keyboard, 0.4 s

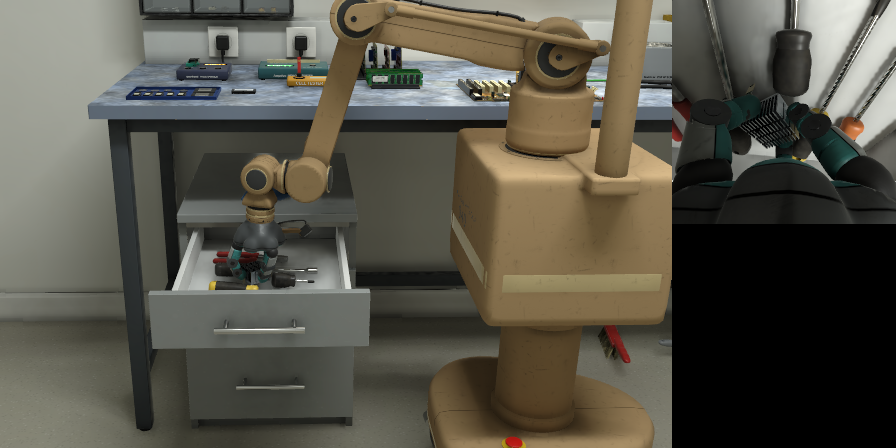R -159 670 1519, -5 100 2, -33 0 -94, 39, tips 0 -38 119, 13 7 122, -32 18 119. Camera 709, 0 35 94, 100 -1 0

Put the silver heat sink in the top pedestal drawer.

> f9 x2 thumb 0 -9 4 index 7 6 5 middle -12 10 7
